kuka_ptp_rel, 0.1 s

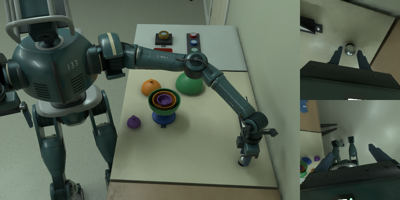R joints 135 46 -98 119 -50 97 -107, 315 -159 338, 0 0 -100, 0 -100 0, 110. L joints 91 65 -115 46 -73 73 -131, 460 628 39, 0 1 -100, 94 -34 0, 46. Torso joints 359. Base. Camera 1010 92 1039, -68 19 -70, 29 96 -2

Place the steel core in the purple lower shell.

L: PTP_REL {A1 -0.15, A2 -0.04, A3 0.01, A4 -0.08, A5 0.07, A6 -0.10, A7 -0.05}
